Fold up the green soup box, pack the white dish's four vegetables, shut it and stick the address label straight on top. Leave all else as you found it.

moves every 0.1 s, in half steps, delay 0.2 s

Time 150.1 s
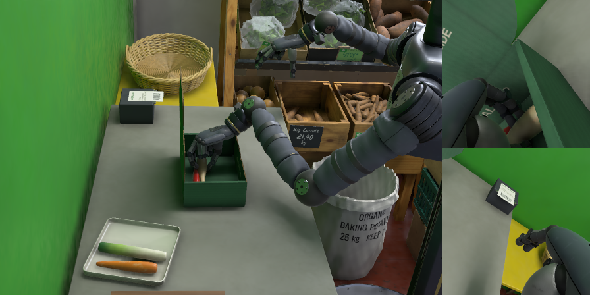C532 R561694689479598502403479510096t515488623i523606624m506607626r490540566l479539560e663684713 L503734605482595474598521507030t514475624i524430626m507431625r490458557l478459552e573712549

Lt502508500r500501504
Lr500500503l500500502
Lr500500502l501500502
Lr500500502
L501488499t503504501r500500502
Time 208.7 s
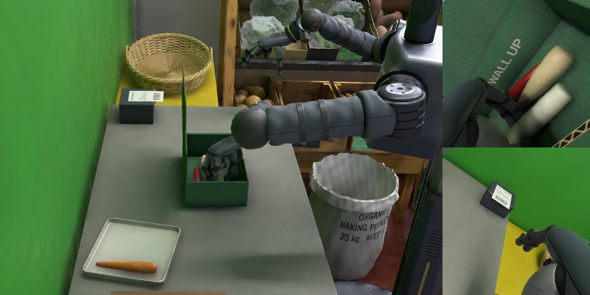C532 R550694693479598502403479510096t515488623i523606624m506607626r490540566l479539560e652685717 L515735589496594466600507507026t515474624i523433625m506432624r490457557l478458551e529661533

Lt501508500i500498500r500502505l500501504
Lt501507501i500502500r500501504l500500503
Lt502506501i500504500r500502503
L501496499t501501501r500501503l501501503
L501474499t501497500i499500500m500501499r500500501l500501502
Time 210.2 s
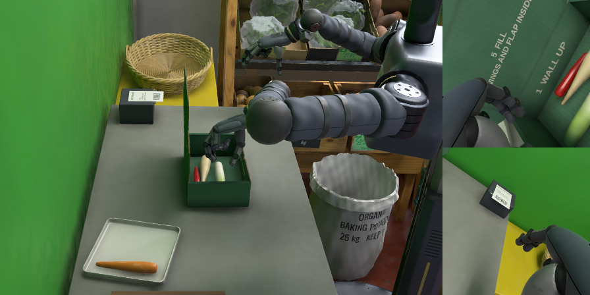C532 R550694692479598502403479510096t515488623i523606624m506607626r490540566l479539560e652684717 L517707563485594470591502459034t515478624i524429626m506429625r490460566l479461560e543641488

L506494404509558495500
L498496409508554503500
L484496412504546510500
L473498415500544511500
L456500421500542506500
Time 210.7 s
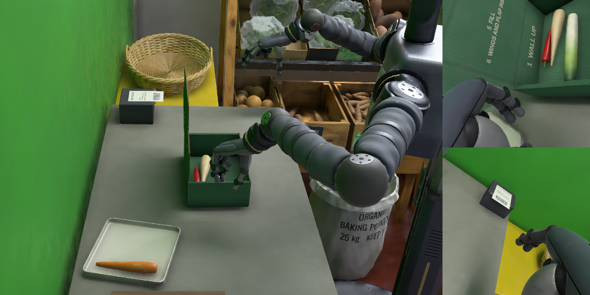C532 R550694693479598502403479510096t515488623i523606624m506607626r490540566l479539560e652684716 L518706540478596483563501422034t515478624i524429626m506429625r490460566l479461560e583649458

L441498424499540501500
L426498429499540499500
L409500434500540497500
L398500439501540499500
L396500441500538500500
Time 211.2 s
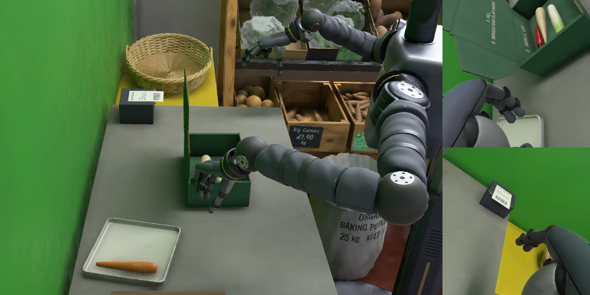C532 R550694693479598502403479510096t515488623i523606624m506607626r490540566l479539560e652684716 L502705519470595494530503405034t515478624i524429626m506429625r490460566l479461560e585649457

L402502444500534500500
L410506450500530500500e404482559
L418512453500526500500
L432530462499520501500
Re500500500 L453560473499514501500e437546558
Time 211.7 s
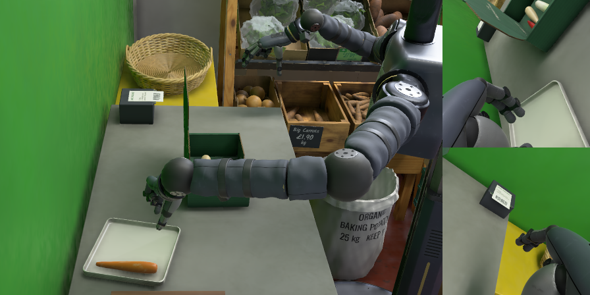C532 R550694693479598502403479510096t515488623i523606624m506607626r490540566l479539560e652685717 L474707504471596505496504400034t515478624i524429626m506429625r490460566l479461560e559645471

L475572482499508501500e459558541
L493570490e486552521
L499542496
L500516497
L500500500
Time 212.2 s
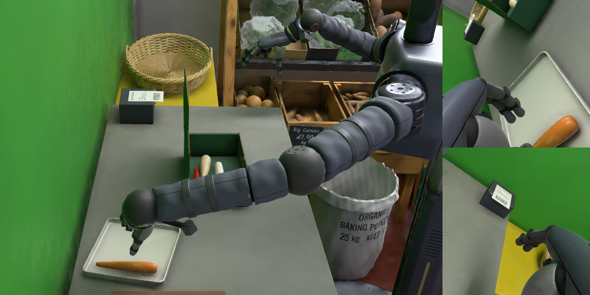C532 R550694693479598502403479510096t515488623i523606624m506607626r490540566l479539560e652685717 L467722500472596507488504401034t515478624i524429626m506429625r490460566l479461560e549656481

hold
hold
hold
hold
hold
hold
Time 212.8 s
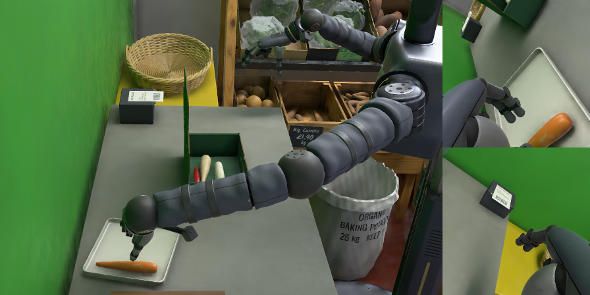C532 R550694693479598502403479510096t515488623i523606624m506607626r490540566l479539560e652685717 L467723500471596507488503401034t515478624i524429626m506429625r490460566l479461560e549656481

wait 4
L496520498500498500500t500503500i500497500m500497500
L493540498500496500500t500504500i500496500m500495500
L492546500500496500500i500496500m500496500e491536519
L493540498e494536520
L499536499500498500500
